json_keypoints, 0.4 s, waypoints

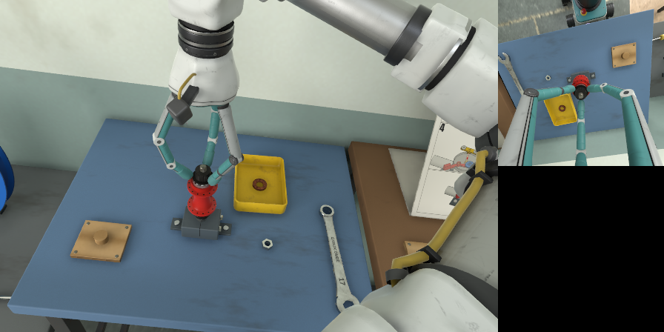R 460 -153 151, 0 0 -100, 68 73 0, 29, tips 0 -21 199, 18 11 199, -18 11 200. Camera 86 -187 554, 70 -6 -71, 2 -99 11
{"arm": {"points": [460.2, -152.5, 271.5, 443.4, -171.0, 151.6, 476.8, -134.8, 151.4], "thumb": [0.0, -20.8, 199.1], "index": [18.2, 10.6, 199.5], "middle": [-18.1, 10.8, 199.9]}}

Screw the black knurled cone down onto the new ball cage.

{"arm": {"points": [460.0, -152.3, 271.8, 444.6, -169.8, 151.9, 476.5, -136.2, 151.8], "thumb": [0.0, -18.9, 199.1], "index": [16.2, 9.6, 199.5], "middle": [-15.1, 8.8, 198.9]}}
